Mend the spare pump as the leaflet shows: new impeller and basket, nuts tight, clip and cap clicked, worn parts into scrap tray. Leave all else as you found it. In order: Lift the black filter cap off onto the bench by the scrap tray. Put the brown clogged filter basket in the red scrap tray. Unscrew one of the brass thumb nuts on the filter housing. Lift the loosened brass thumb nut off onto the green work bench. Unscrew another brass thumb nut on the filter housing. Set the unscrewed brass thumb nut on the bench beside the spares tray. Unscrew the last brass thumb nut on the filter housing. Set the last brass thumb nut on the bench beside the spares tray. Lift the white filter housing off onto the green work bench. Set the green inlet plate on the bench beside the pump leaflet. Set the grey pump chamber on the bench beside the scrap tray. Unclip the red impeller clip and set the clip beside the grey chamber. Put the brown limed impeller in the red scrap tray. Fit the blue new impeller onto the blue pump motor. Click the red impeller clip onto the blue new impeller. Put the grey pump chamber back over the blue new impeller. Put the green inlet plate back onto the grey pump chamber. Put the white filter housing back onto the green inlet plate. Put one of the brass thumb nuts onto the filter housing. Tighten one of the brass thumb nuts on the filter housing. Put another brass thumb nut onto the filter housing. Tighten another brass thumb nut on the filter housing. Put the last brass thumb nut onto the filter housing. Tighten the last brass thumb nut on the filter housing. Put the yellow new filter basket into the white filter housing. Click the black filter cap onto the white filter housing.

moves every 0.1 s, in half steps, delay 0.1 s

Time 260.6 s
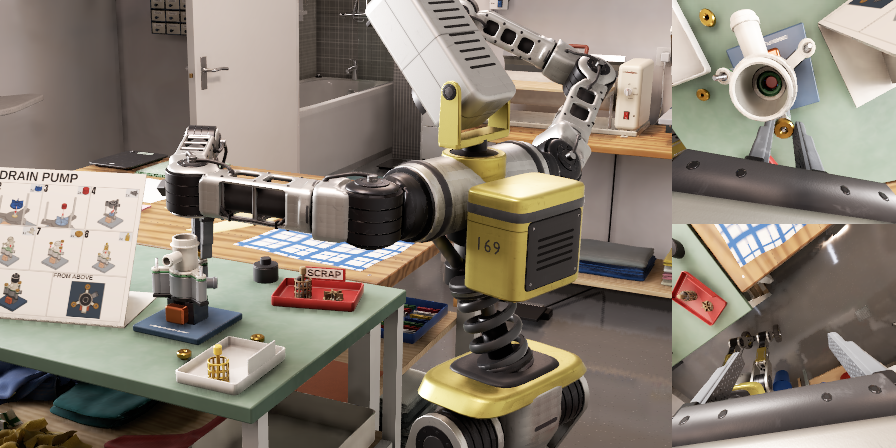C516 R564587762500600500574500567110e625565742 L436643704497600497456502590025e443592634

L502500501496614494500
L502500501494612495500
L500500500495612496500
L500500500495612496500
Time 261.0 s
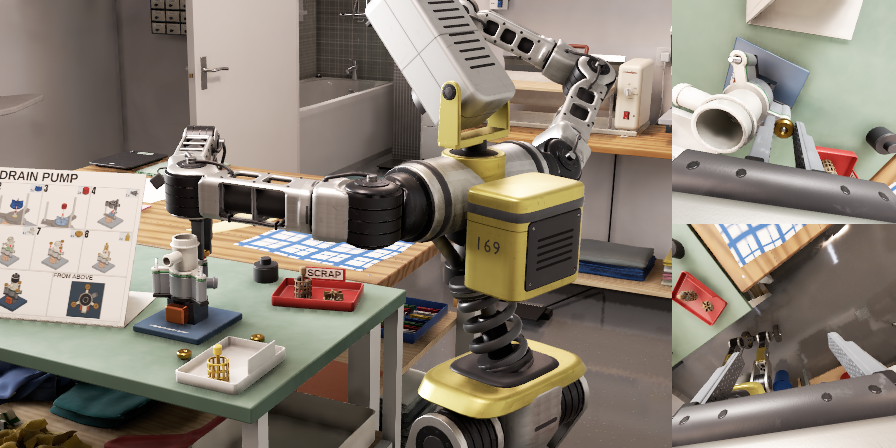C516 R564587762500600500574500567110e625565742 L436643704498600497538503592025e443593634

L500500500495612497500
L501500498497612496500
L501500498497612496500
L501500498497612496500
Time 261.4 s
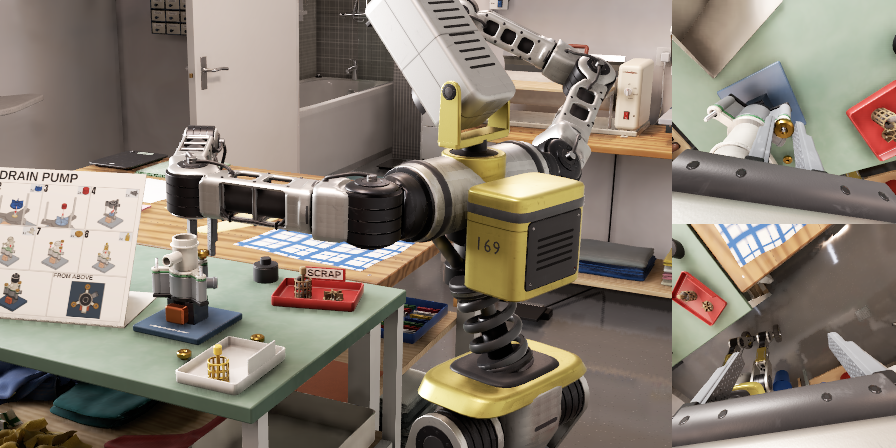C516 R564587762500600500574500567110e626565742 L436643704498600496591503542025e443593634

L498500499495612496500
L498500499496612494500
L498500499496610494500
L498500499498610495500e499494497
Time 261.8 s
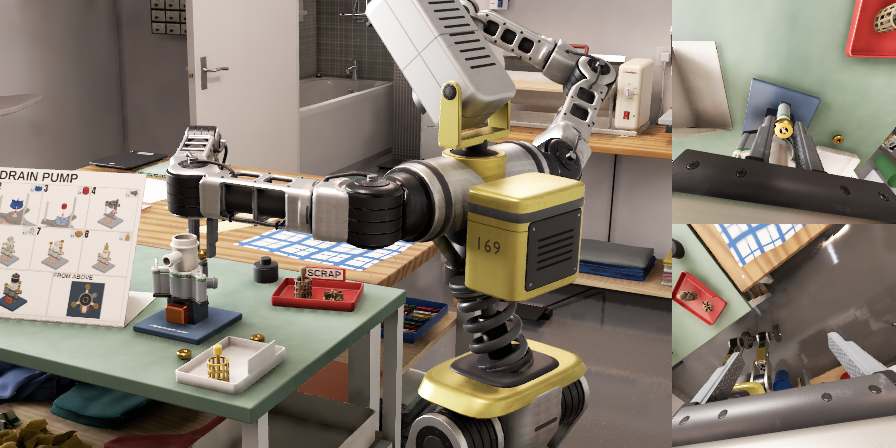C516 R564587762500600500574500567110e626565742 L437643704497600496587500450025e443593634

L498500499496612494500
L498500499496612494500
L498500499495612496500
L498500499495612496500
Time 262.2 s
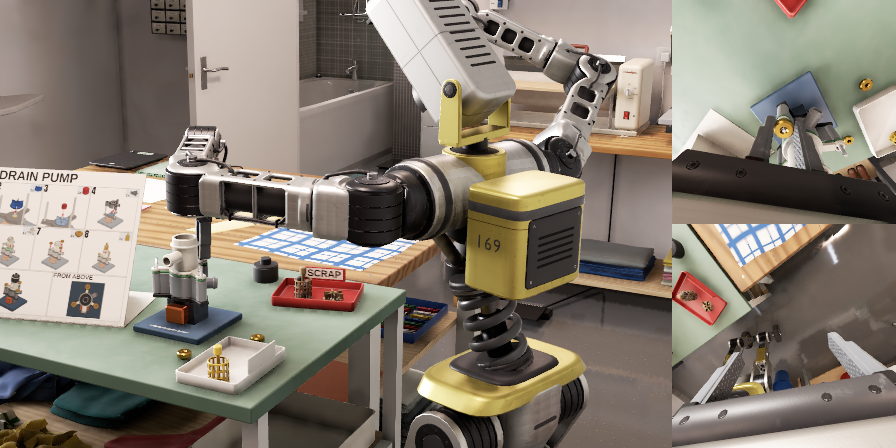C516 R564587762500600500574500567110e626564743 L437643704497600497531498405025e443592633

L497500501495612496500
L497500501495610496500
L497500501495610497500
L497500501495612497500
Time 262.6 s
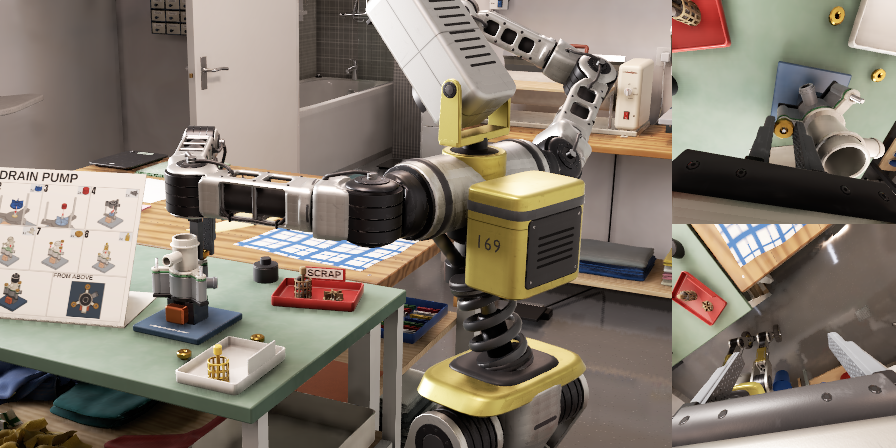C516 R564587762500600500574500567110e626564743 L437643704498600497449497414025e443593633

L497500501496604498500
L497500501498564499500
L499500502500524500510
L499500502500504500506
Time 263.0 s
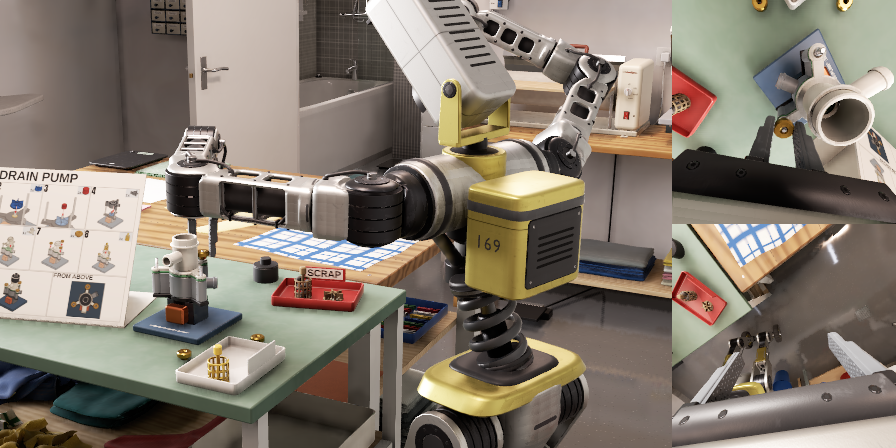C516 R564587762500600500574500567110e626564743 L437643704498600496403497476025e443593634

hold
hold
L500498500500496500500
L500484500502474501500
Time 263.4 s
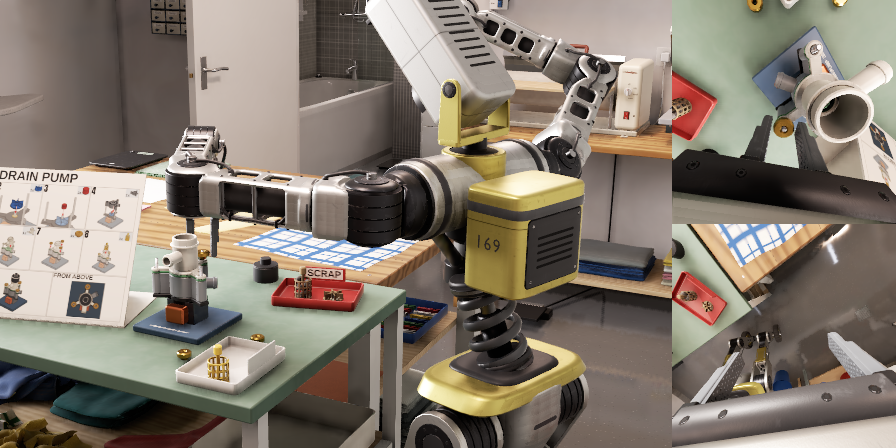C516 R564587762500600500574500567110e626564743 L437643704498600496402497478031e443593634

L500472500501448503500
L501478503501420503500
L503492504503396504500
L501500503502386505500
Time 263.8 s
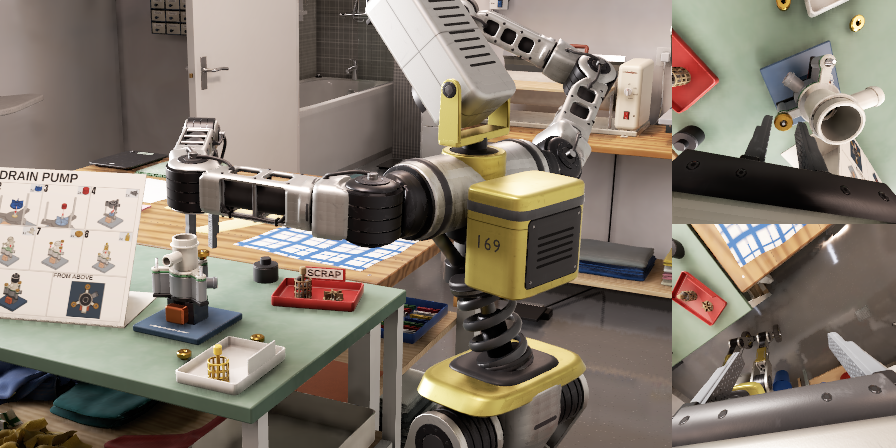C516 R564587762500600500574500567110e626564743 L437639704498600496417496444031e443591634

L500500500502384505500
L500500500502384505500e501494498
L500500500502384505500
L500500500503384504500
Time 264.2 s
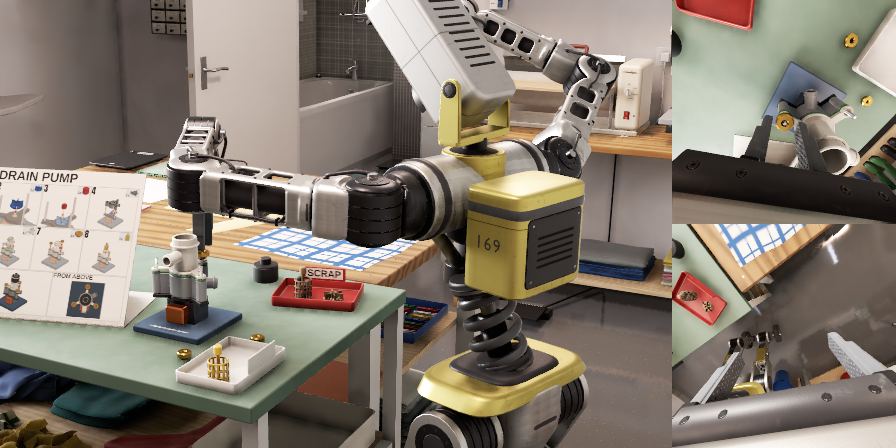C516 R564588762500600500574500567110e626564743 L437639704498600496489496401031e444590635

L500500500505384504500
L500502500502384505500
L500500500502384505500
L500500500502384505500
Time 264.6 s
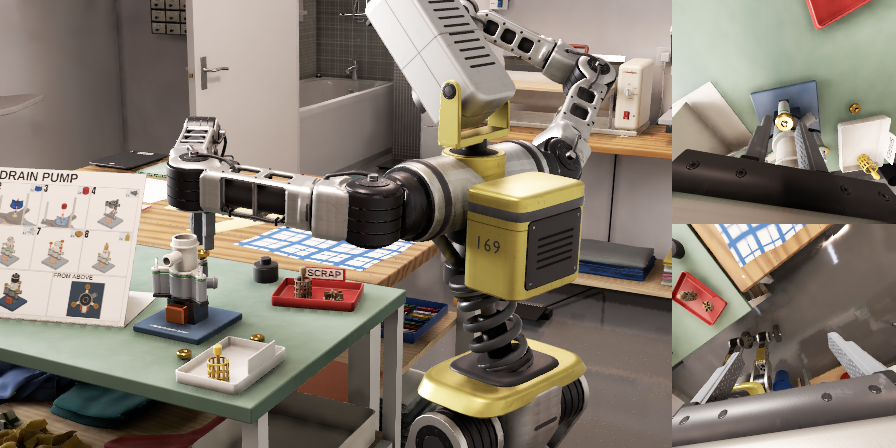C516 R564587762500600500574500567110e626565742 L437639704498600496570499428031e444590635

L500500500504384506500
L500500500505384504500
L500500500503384504500
L500500500503384504500
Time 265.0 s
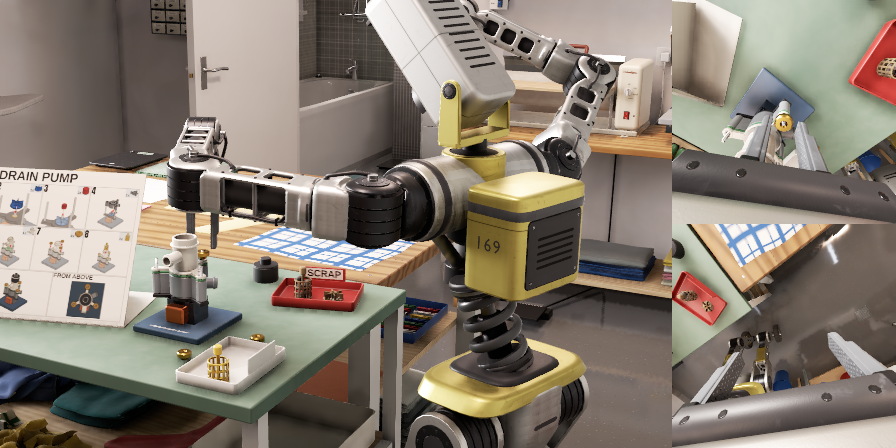C516 R564587762500600500574500567110e626565742 L437639704498600496600503508031e444591634

L502500501502384505500e501492498
L500500500502384505500
L500500500502384505500
L499500497502384505500
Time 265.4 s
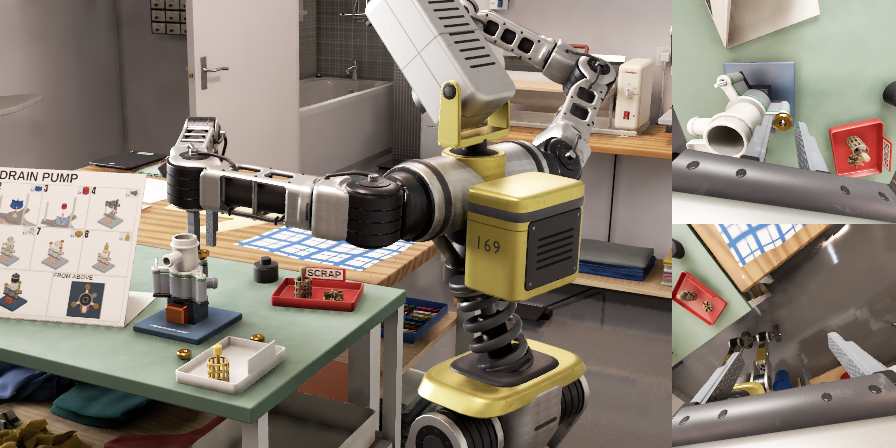C516 R564587762500600500574500567110e626565742 L437639704498600496557505582031e444590635

L499500497502384505500
L499500497503384504500
L498502499503384504500
L498516499502384505500
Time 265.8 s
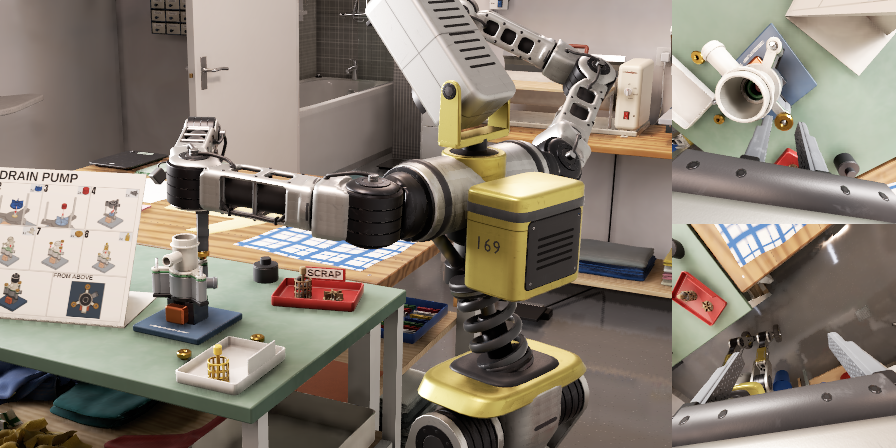C516 R564587762500600500574500567110e626565742 L437639704498600496473503596031e443590634

L500530500502392505500
L500522500501434503500
L500506500500476500500
L500500500500496500500
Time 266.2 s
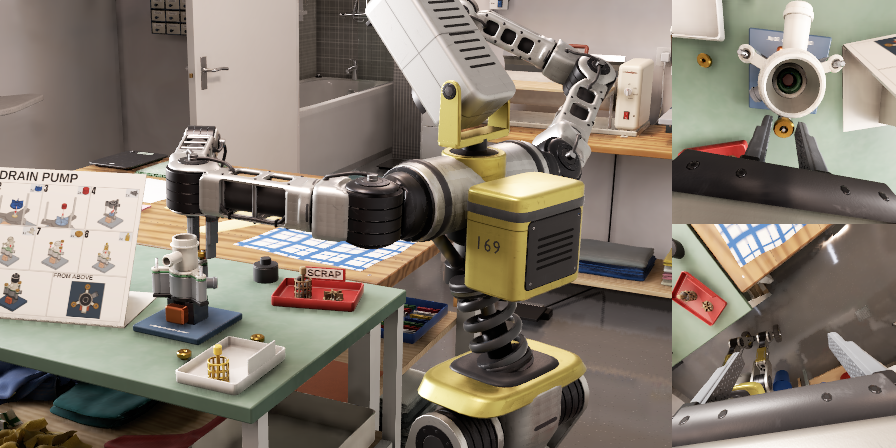C516 R564587762500600500574500567110e626565742 L436643704498600496416500555031e443592634

hold
L500500500500502500469
hold
hold
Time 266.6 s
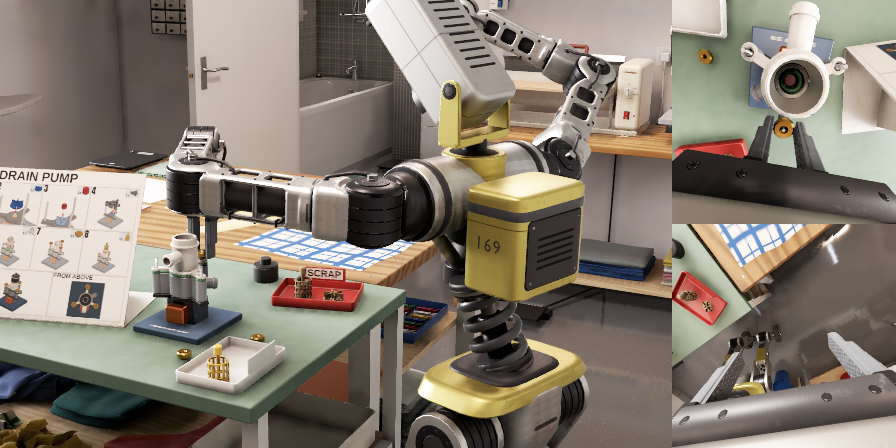C516 R564587762500600500574500567110e626565742 L437643704498600496416501554025e443592634

hold
L500500500500508500500
L499500502501546498500
L499500502499588497500
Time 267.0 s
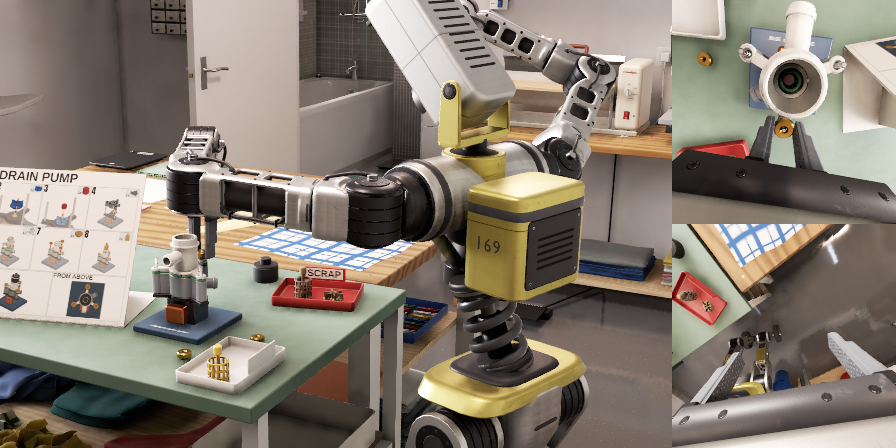C516 R564587762500600500574500567110e626565742 L437643704498600496420501559025e443592634

L499500502498608495500
L500500500496612494500
L500500500496612494500
L500500500495614496500
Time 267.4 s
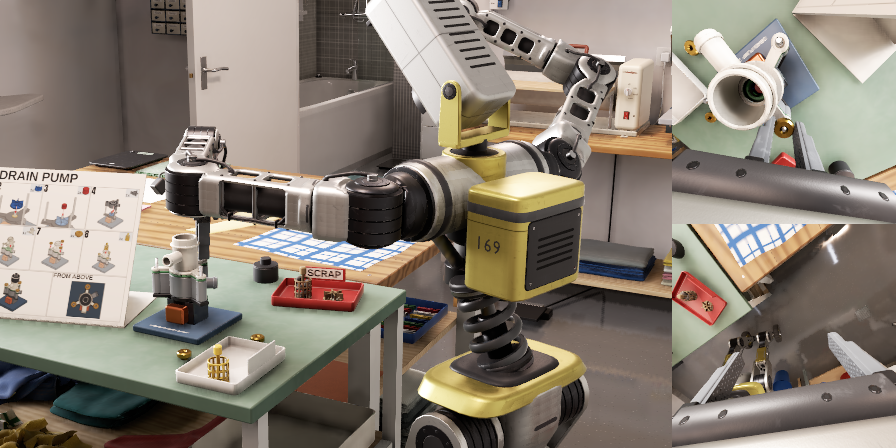C516 R564587762500600500574500567110e626565742 L437643704498600497486502599025e443592633

L500500500495614496500
L500500500495612497500
L500500500495612497500
L500500500495612497500
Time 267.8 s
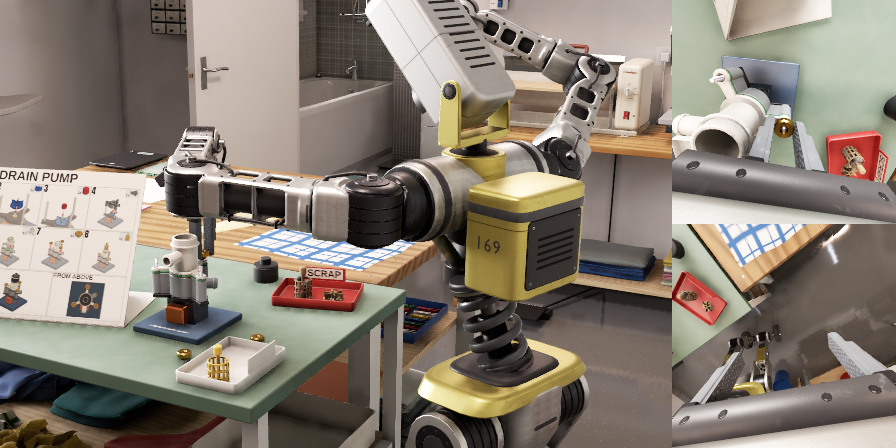C516 R564587762500600500574500567110e626565742 L437643704498600497566503575025e443592633

L500500500495612497500e503492508
L500500500497612496500
L499500502497612496500
L499500502498612495500
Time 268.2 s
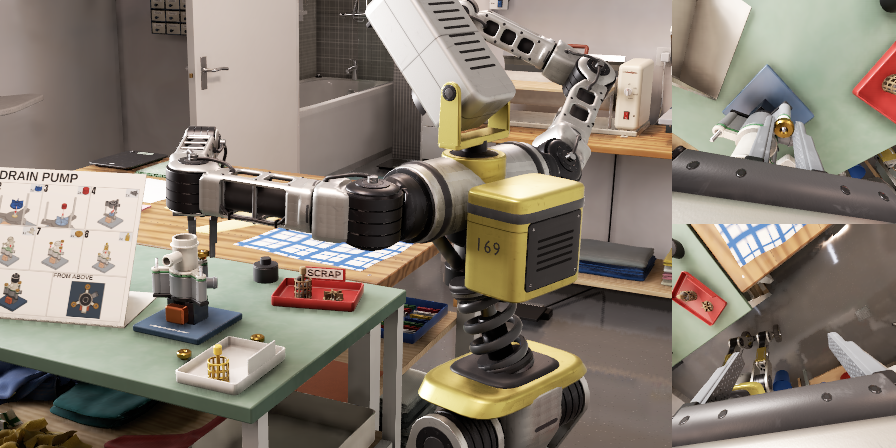C516 R564587762500600500574500567110e625565742 L437643704497600496600503501025e443592634

L500500500498610495500
L500502500498610495500
L500502500496612494500
L500500500496612494500
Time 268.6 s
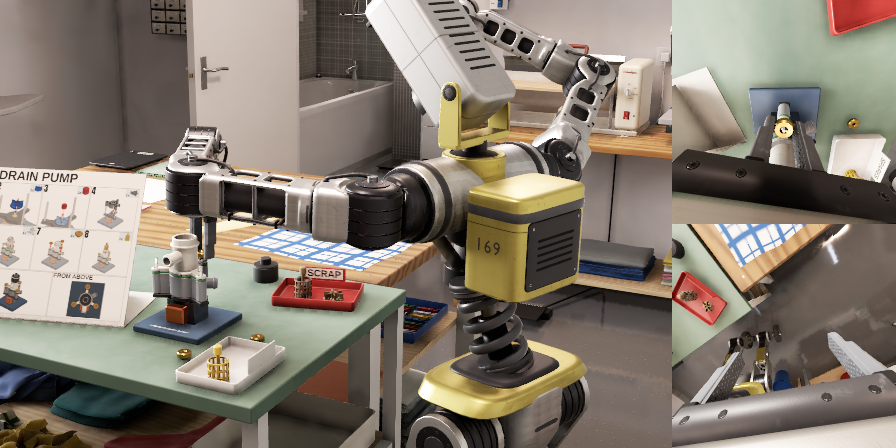C516 R564587762500600500574500567110e625565742 L437643704497600497567500426025e443592634

L500500500496612494500
L500500500494612495500
L500500500494612495500
L499500502495612496500
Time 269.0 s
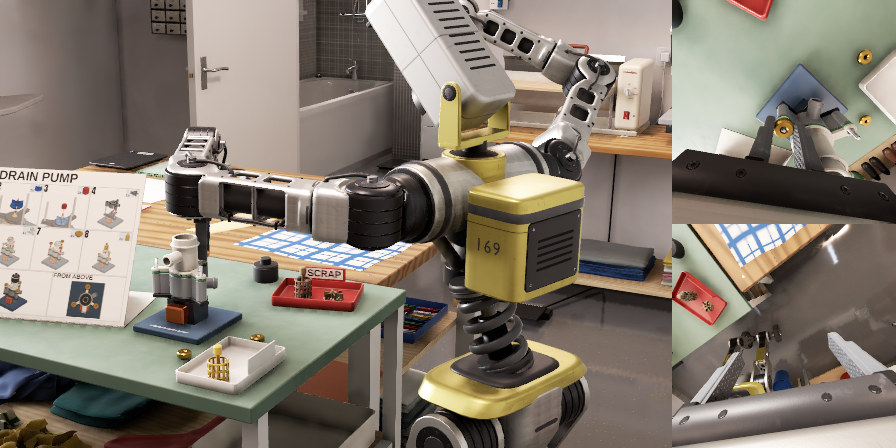C516 R564587762500600500574500567110e625565742 L437644704498600497489497401025e443593633

L499500502495612497500
L499502502495612497500
L499502502495612497500e503492508
L499502502496604498500
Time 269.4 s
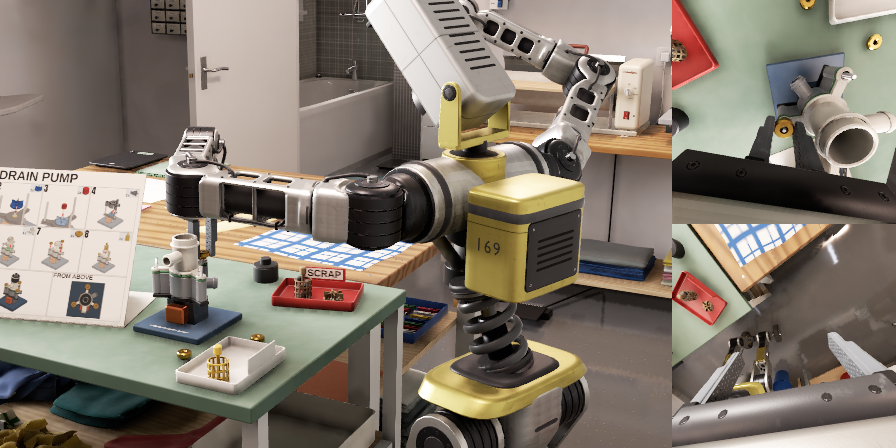C516 R564587762500600500574500567110e625565742 L437644704498600497418497443025e443593634

L499502502498564499500
L499500502498522499510
L499500502500504500506
L500500500500500500500
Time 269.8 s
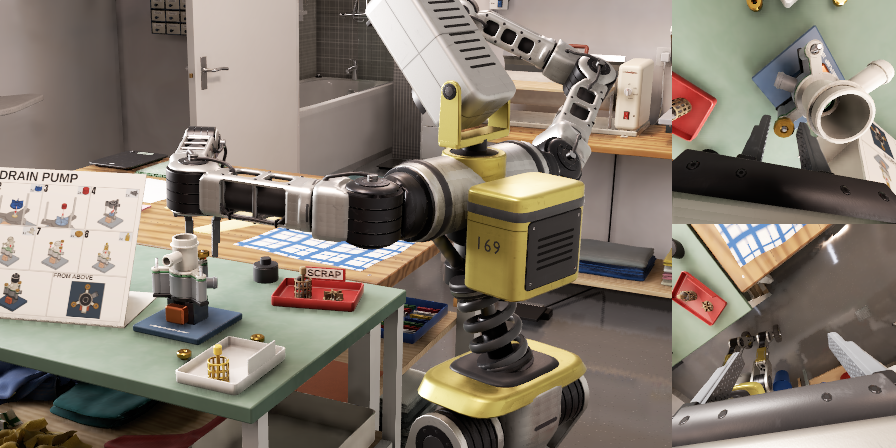C516 R564588762500600500574500567110e626565742 L436644704498600496402497479035e443592634

hold
L500498500500494500500
L500484500500474500500
L500472500501450503500
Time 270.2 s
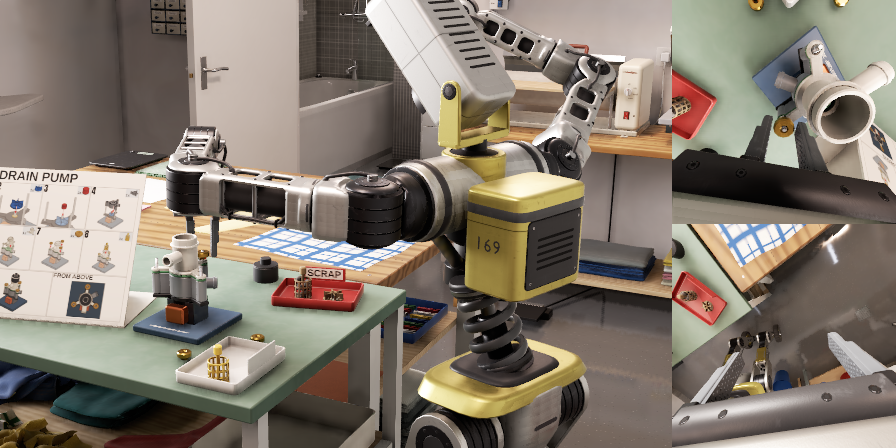C516 R564587762500600500574500567110e626565742 L436643704498600496403497477031e443592634

L501478503503420504500
L503492504503396504500
L501500503502386505500
L500500500502384505500
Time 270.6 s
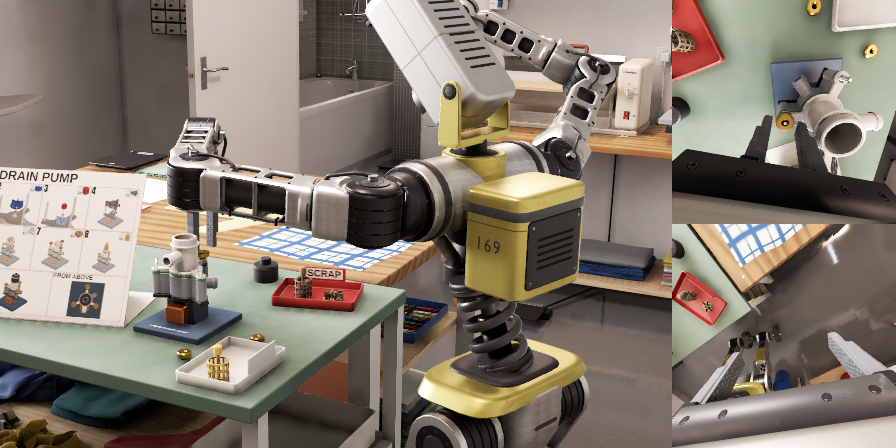C516 R564587762500600500574500567110e626565742 L437639704498600496439496421031e444590635

L500500500503384504500
L500500500503384504500
L500502500502384505500
L500502500502384505500
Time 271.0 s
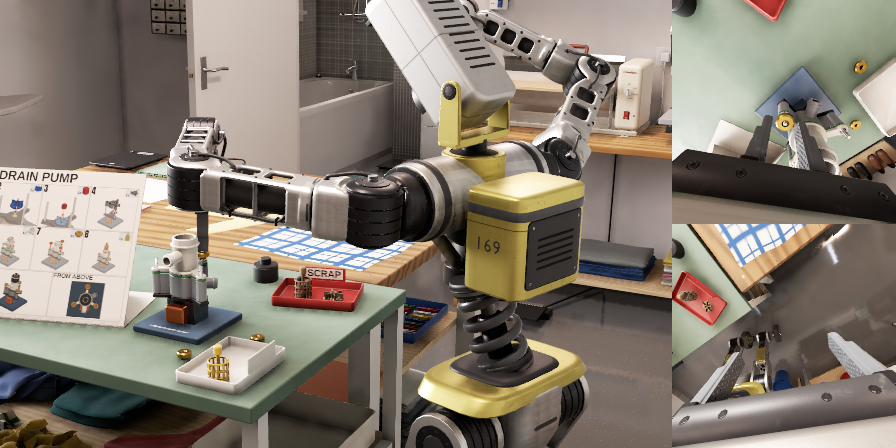C516 R564587762500600500574500567110e626565742 L437639704498600496522497402031e444590635

L501500498502384505500
L500500500504384506500e499494497
L500500500504384506500
L500500500503384504500
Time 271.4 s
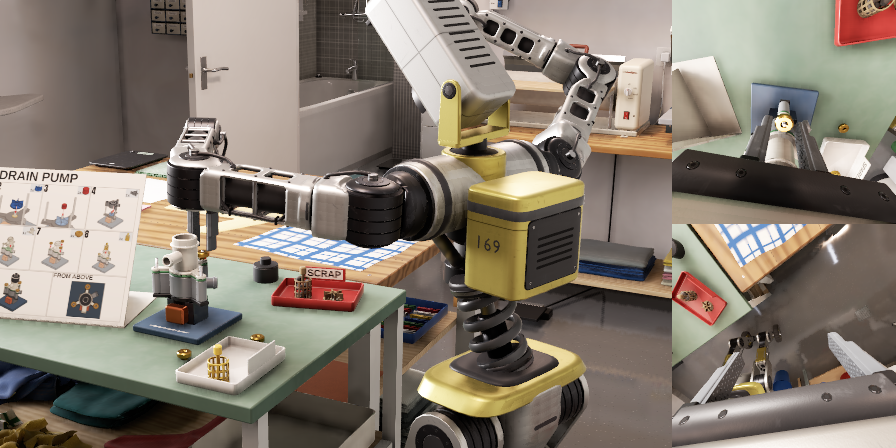C516 R564587762500600500574500567110e626564742 L437639704497600496589501454031e444590635

L500500500503384504500
L500500500502384505500
L500500500502384505500
L500500500504384506500
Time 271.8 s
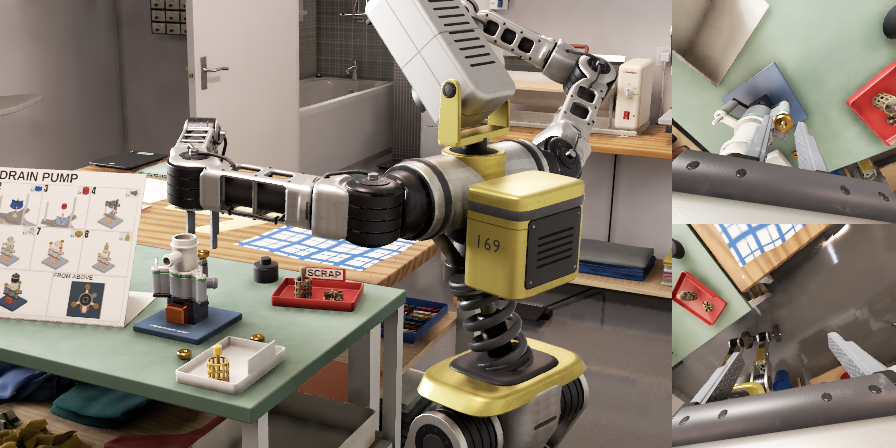C516 R564587762500600500574500567110e626564743 L437639704498600496592504539031e444590635

L500500500504384506500
L500500500503384504500e501490498
L498500499503384504500
L499498497502384505500
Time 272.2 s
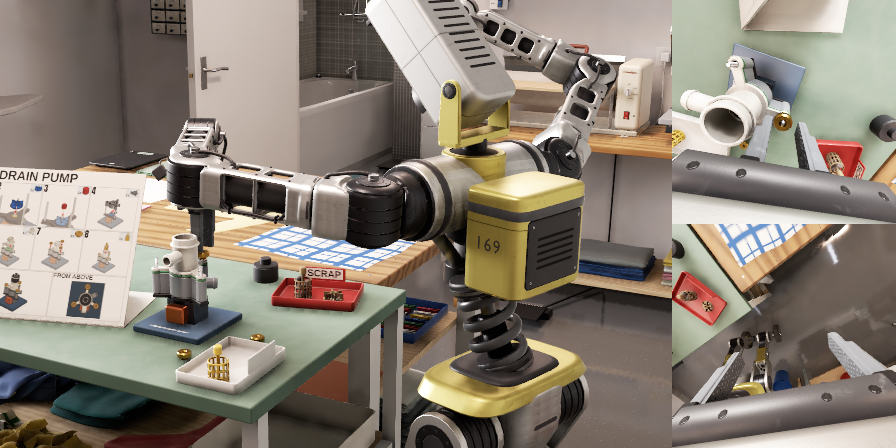C516 R564588762500600500574500567110e626565742 L437640704498600496528504596031e444589634

L499500497502384505500
L499504497502384505500
L498516499503384504500
L500528500503392504500
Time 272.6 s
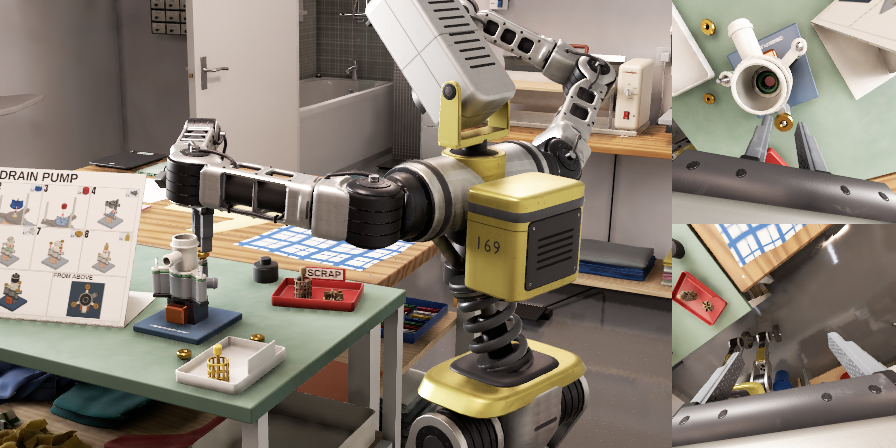C516 R564587762500600500574500567110e625565742 L437640704497600496444502583031e444588634

L500522500501432503500
L500508500
hold
L500500500500500500500
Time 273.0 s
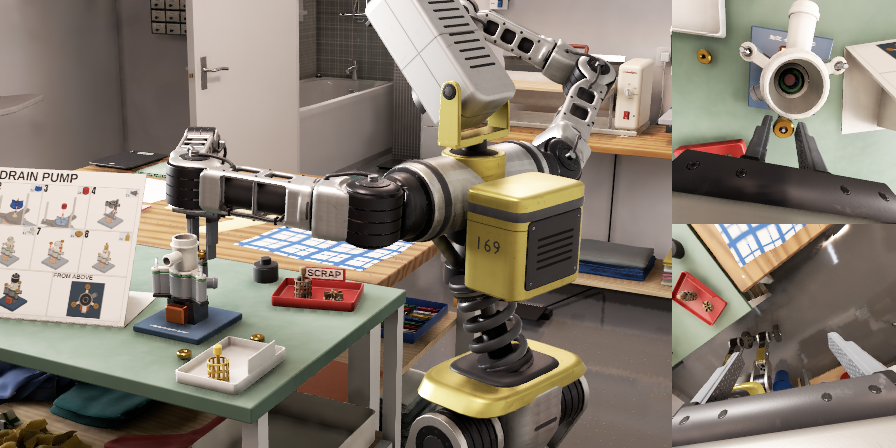C516 R564587762500600500574500567110e626565742 L436644704498600496416500554031e443590634

hold
L500500500500500500469
hold
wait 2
L500500500500508500500
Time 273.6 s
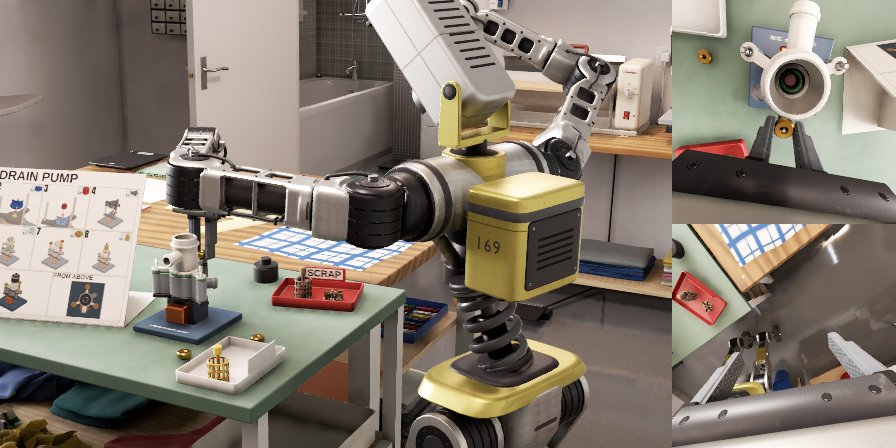C516 R564587762500600500574500567110e626565742 L437644704498600496416500554025e443590634

L499498502501544498500
L499498502499584497500
L499498502498602495500
L499498502496604494500
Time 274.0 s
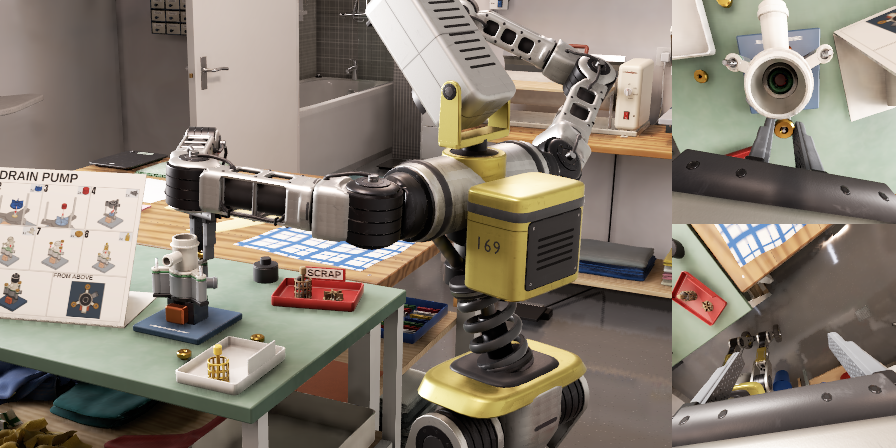C516 R564587762500600500574500567110e626565742 L437644704497600497437501578025e443591634

L499498502495604496500
L499498502495606496500
L499498502495606496500
L499498502495606496500
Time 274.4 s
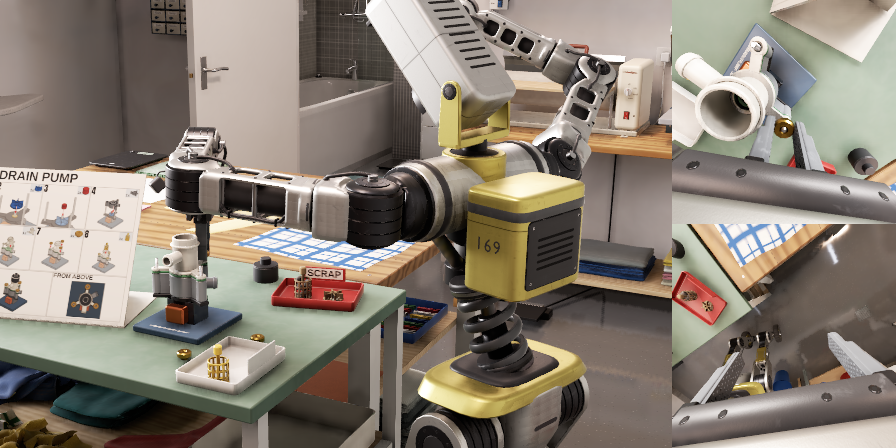C516 R564587762500600500574500567110e626565742 L437644704498600497511503599025e443591634

L499498502496606498500
L499498502496606498500
L499498502497606496500
L499498502497606496500
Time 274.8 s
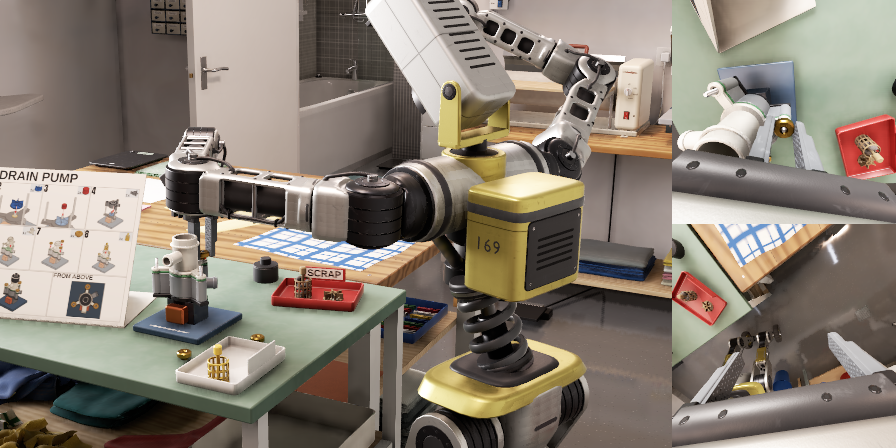C516 R564587762500600500574500567110e626565742 L437644704498600496578504562025e443592634

L499500502499606497500
L499500502500606496500
L499500502498604495500
L499500502498604495500
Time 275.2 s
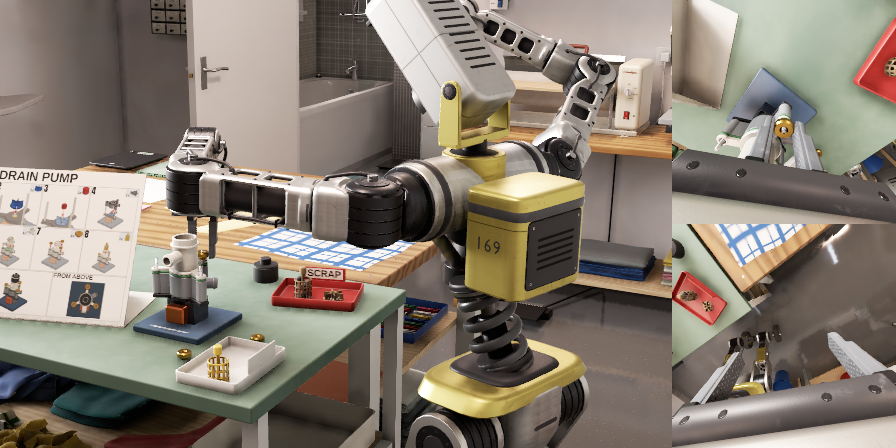C516 R564587762500600500574500567110e626565742 L437644704498600496599502486025e443592634

L499500502498606495500
L499500502497598496500
L499500502497560496500
L499500502499522497510
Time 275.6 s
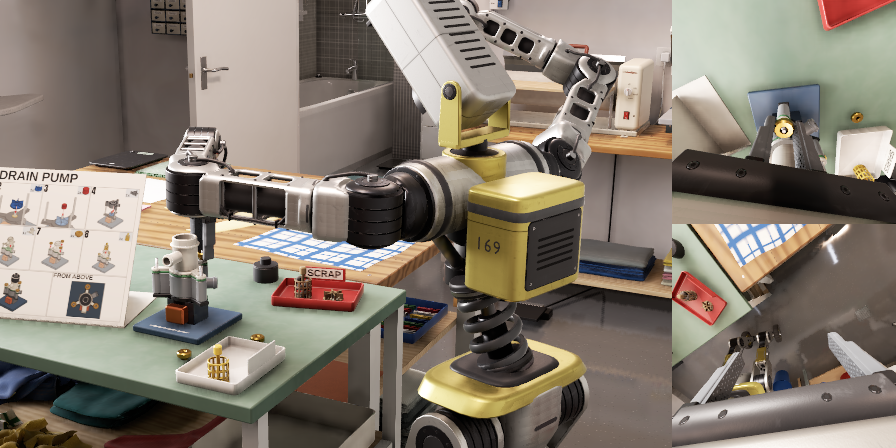C516 R564587762500600500574500567110e626565742 L437644704497600497562499421024e443592634

L499500502498504499507
L500500500
hold
L501500498500490500500e500490500
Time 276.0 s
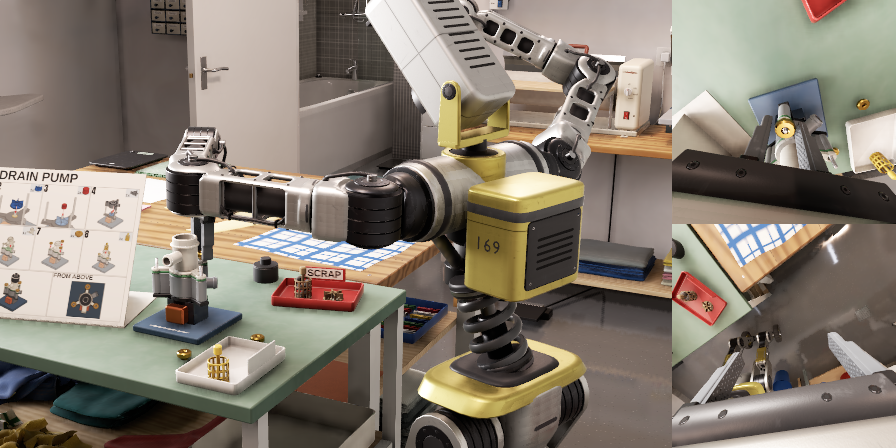C516 R564587762500600500574500567110e626565742 L436644704498600496553498416031e443592634

L500500500502450501500e500490500
L498500499503408504500
L498500499502390505500
L500498500502386505500
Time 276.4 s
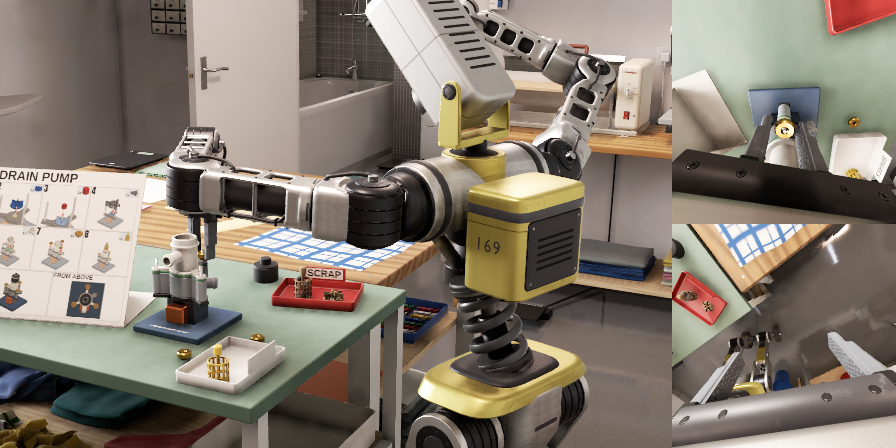C516 R564588762500600500574500567110e626565742 L436644704498600496580500440031e443591634

L502484501503384504500
L500470500503384504500
L502478501502386505500
L503492504502386505500
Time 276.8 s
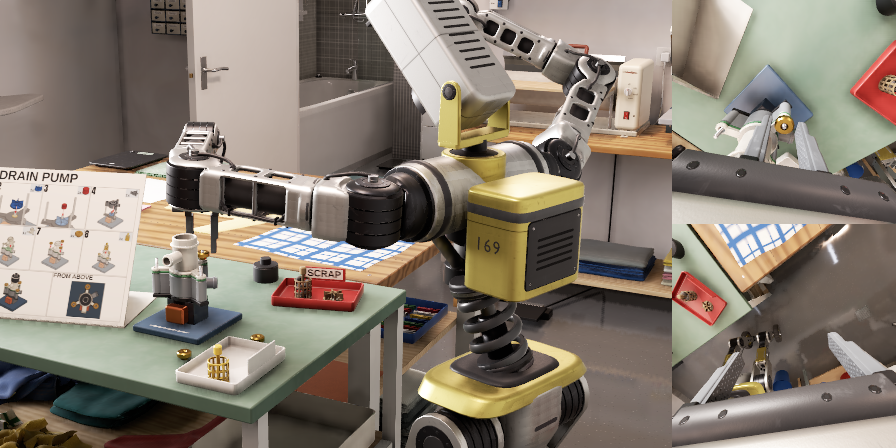C516 R564587762500600500574500567110e625565742 L436640704498600496597503523031e443590634

L501500503502384505500
L500500500502384505500
L500500500502386505500
L500500500503386504500
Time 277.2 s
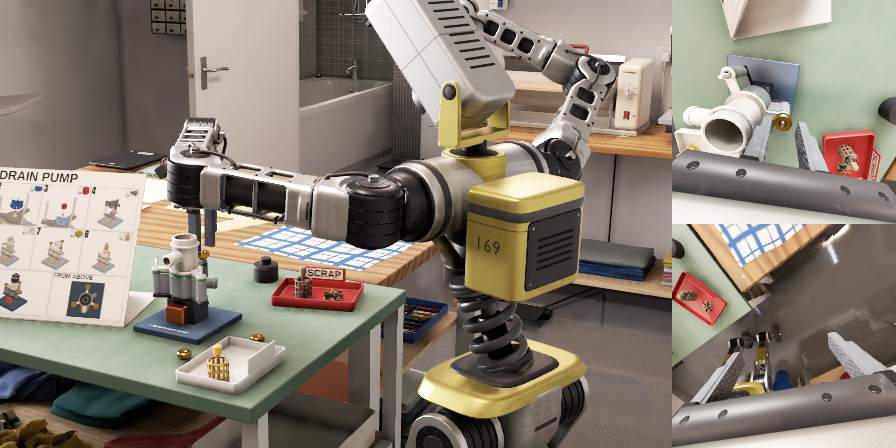C516 R564587762500600500574500567110e625565742 L437639704498600496545505589031e444589635

L498500499503384504500
L499504497502384505500
L499516497502386505500
L499528497502386505500
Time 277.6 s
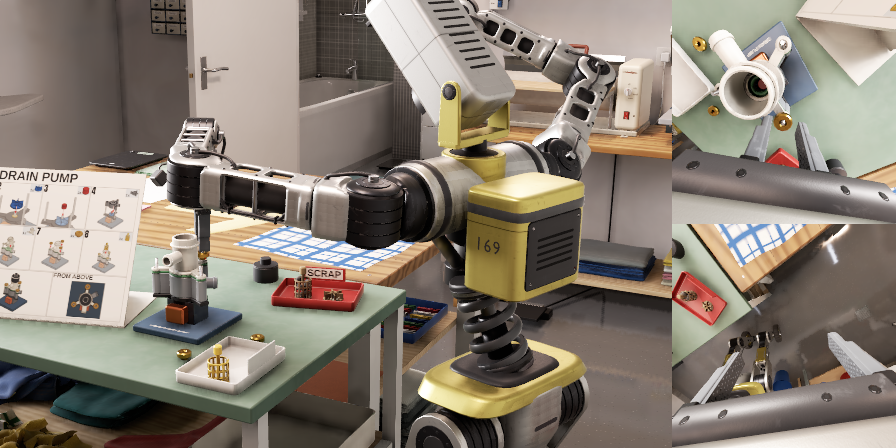C516 R564587762500600500574500567110e625565742 L436640704498600496461503592031e444589634

L498522499502384505500e499504497
L500508500503392504500e500494500
L502502501501434503500e501498498
L500500500502476501500
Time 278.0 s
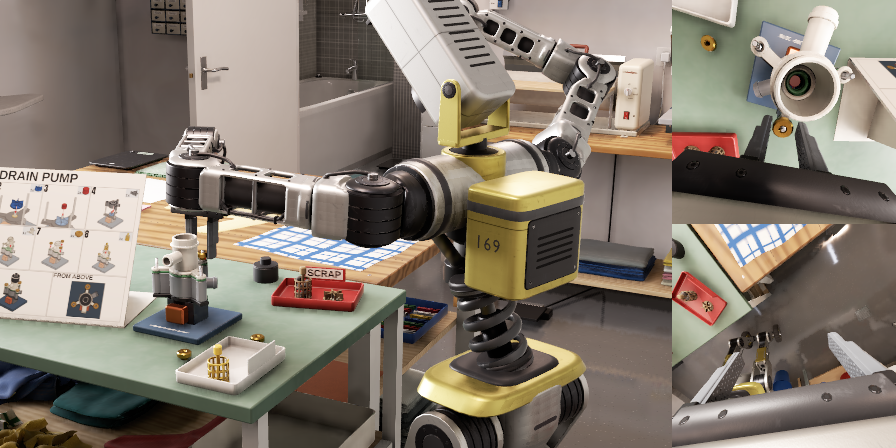C516 R564587762500600500574500567110e626565743 L436644704498600496405499531031e443590634

hold
hold
L502500501500502500469
hold
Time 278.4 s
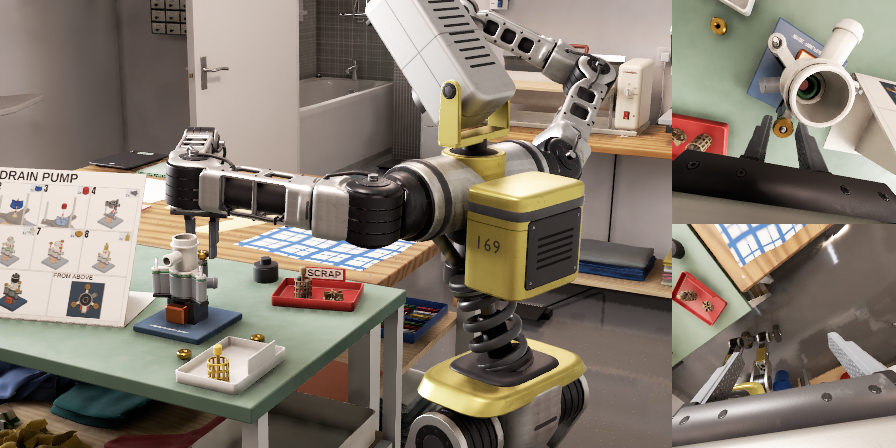C516 R564587762500600500574500567110e626565742 L436644704498600497402499521031e443590634

L500500500
hold
L498500499500508500500
L500500500498544499500
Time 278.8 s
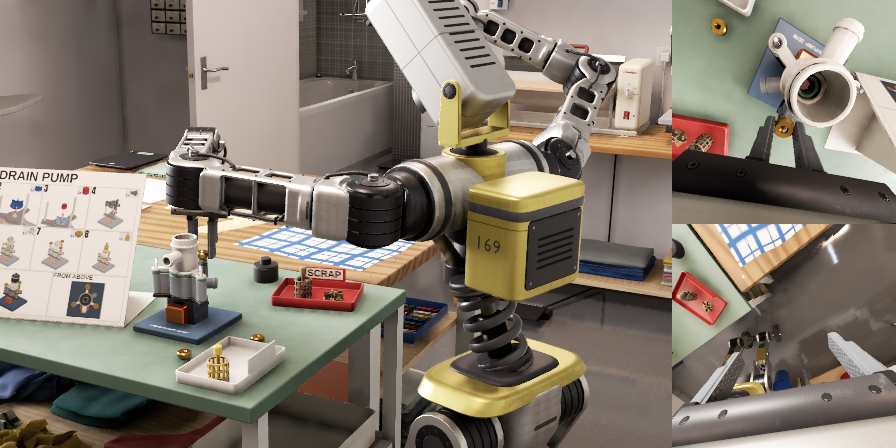C516 R564587762500600500574500567110e626565742 L437644704498600497402499522024e443590634

L500500500497586496500
L500500500495604496500
L500500500495608496500
L500500500496608494500
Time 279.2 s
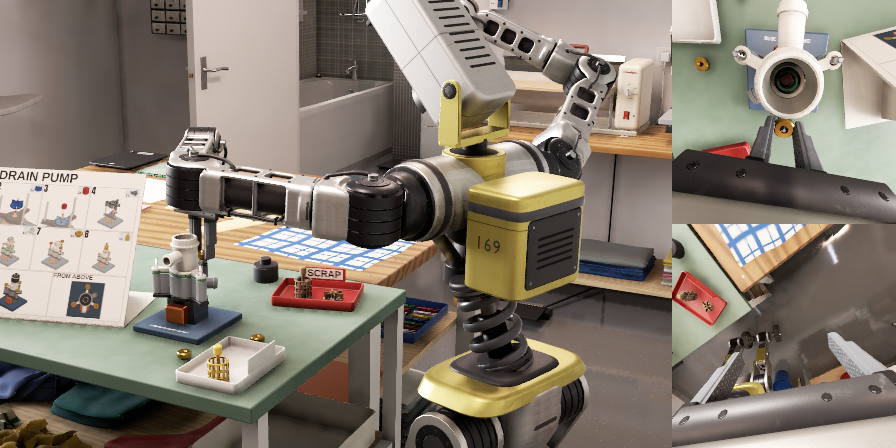C516 R564587762500600500574500567110e626565742 L437644704497600496427501568024e443590634

L498500499496608494500
L497500501495608496500
L497500501495608496500
L499500502495608496500
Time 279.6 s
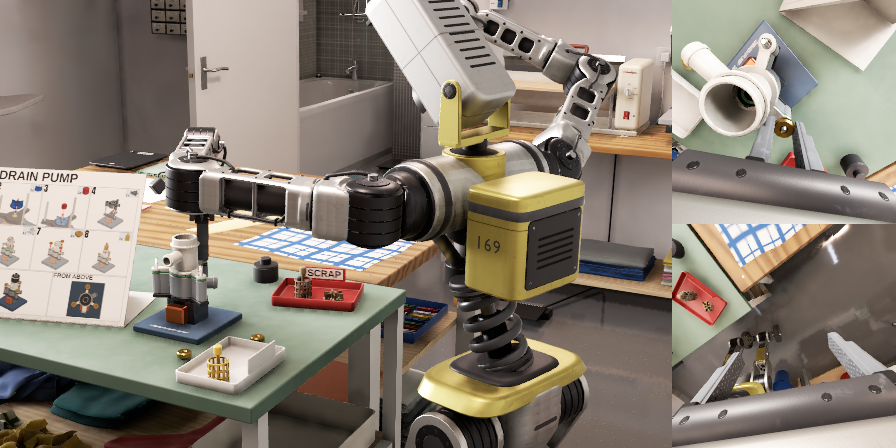C516 R564587762500600500574500567110e626565742 L437644704498600497500503600024e443591634

L500500500497608496500
L500500500497608496500
L500500500497608496500
L500500500497608496500
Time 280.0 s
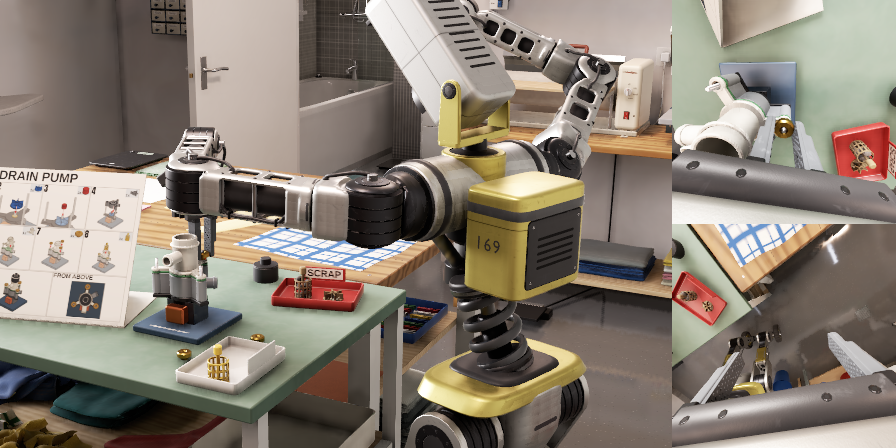C516 R564587762500600500574500567110e626565743 L436644704498600496573504568023e443592634

L500500500497608496500
L500500500497608496500
L500500500497608496500e501492503
L500500500496608494500
